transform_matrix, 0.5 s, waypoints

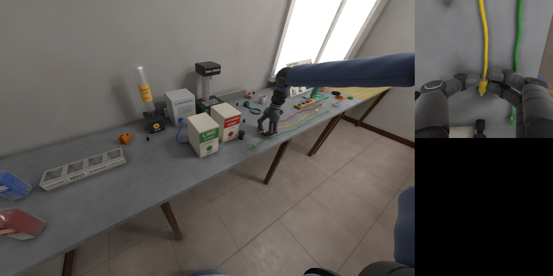R 824 -434 4, -3 12 -99, -97 -24 0, 10, tips 0 -18 159, 15 15 160, -15 15 160. Base. Head -5 40. Camera 141 -13 567, 76 -6 -65, -8 -100 0
matrix: 0.241 -0.970 -0.032 0.824 -0.962 -0.243 0.122 -0.434 -0.126 0.001 -0.992 0.004; gripper: 0.010; thumb: 0.000 -0.018 0.159; index: 0.015 0.015 0.160; middle: -0.015 0.015 0.160
base: 0.000 0.000 0.000
head: -0.079 0.700

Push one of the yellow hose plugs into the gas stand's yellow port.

matrix: 0.242 -0.970 -0.032 0.824 -0.962 -0.244 0.124 -0.433 -0.128 0.001 -0.992 0.003; gripper: 0.000; thumb: 0.000 -0.005 0.151; index: 0.015 0.003 0.154; middle: -0.015 0.003 0.154
